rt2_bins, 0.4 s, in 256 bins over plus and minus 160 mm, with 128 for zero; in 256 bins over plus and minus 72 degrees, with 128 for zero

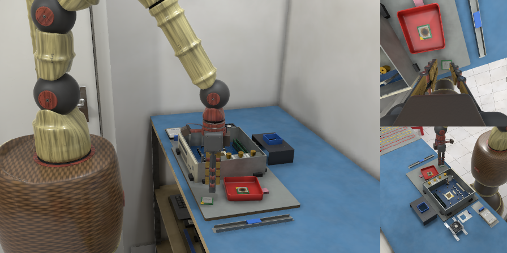R 463 -146 72, 1 1 -100, -28 -96 -1, 35. Camera 184 -1145 686, 19 90 -39, 98 -20 1

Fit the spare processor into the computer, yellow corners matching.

0 117 125 108 128 128 126 188
